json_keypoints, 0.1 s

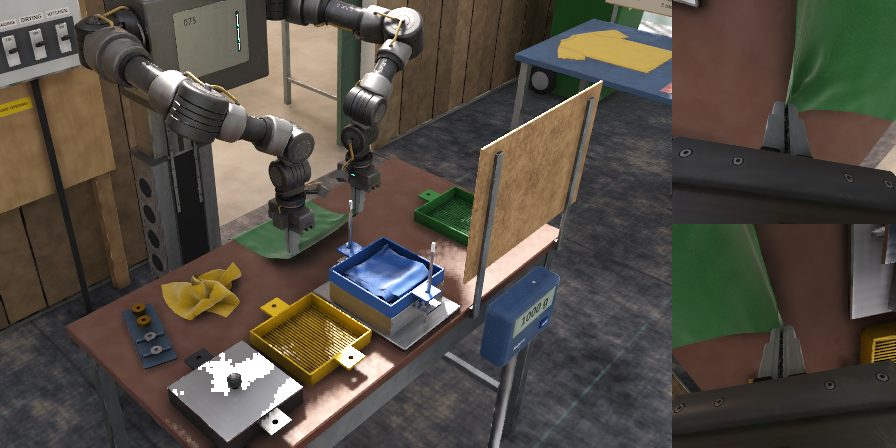R 488 -86 72, 0 0 -100, 100 -1 0, 2. L 472 164 70, 0 0 -100, -100 1 0, 2. Base. Camera 1505 -1012 1049, -57 61 -55, 72 69 1
{"right": {"points": [488.0, -85.9, 192.5, 477.0, -85.8, 72.5, 498.9, -86.0, 72.5]}, "left": {"points": [472.0, 163.5, 190.1, 460.9, 163.6, 70.1, 483.2, 163.4, 70.1]}, "base": [0.0, 0.0, 0.000]}

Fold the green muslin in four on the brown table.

{"right": {"points": [489.1, -85.7, 191.4, 479.1, -85.8, 71.4, 499.1, -86.0, 71.4]}, "left": {"points": [474.6, 164.4, 189.0, 464.7, 164.6, 69.0, 484.7, 164.5, 69.0]}, "base": [-0.1, 0.0, 0.000]}
